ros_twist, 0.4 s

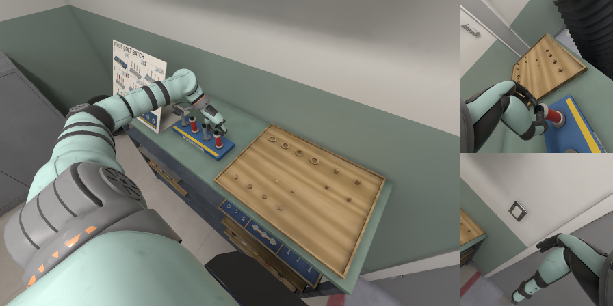R 405 -350 508, 0 0 -100, 100 0 0, 81, tips 13 -10 103, 18 89 104, 3 90 105. L 428 427 91, 0 0 -100, -26 96 0, 6, tips 15 -25 90, 15 -51 92, 5 -37 54. Base. Head 40 47. Camera 98 53 582, 45 44 -77, 64 -76 -6

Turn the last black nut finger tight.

right_twist: {linear: {x: 0.000, y: -0.001, z: 0.000}, angular: {x: 0.00, y: 0.00, z: 0.00}}
right_gripper: {position: 0.081}
right_thumb: {thumb_x: 0.000, thumb_y: 0.000, thumb_z: 0.000}
right_index: {index_x: 0.000, index_y: 0.000, index_z: 0.000}
right_middle: {middle_x: 0.000, middle_y: 0.000, middle_z: 0.000}
left_twist: {linear: {x: -0.001, y: -0.003, z: 0.002}, angular: {x: 0.00, y: 0.01, z: -0.60}}
left_gripper: {position: 0.000}
left_thumb: {thumb_x: 0.000, thumb_y: 0.000, thumb_z: 0.000}
left_index: {index_x: 0.000, index_y: 0.000, index_z: 0.000}
left_middle: {middle_x: 0.000, middle_y: 0.000, middle_z: 0.000}
cmd_vel: {linear: {x: 0.000, y: 0.000}, angular: {z: 0.000}}
head: {pan: 0.00, tilt: 0.00}
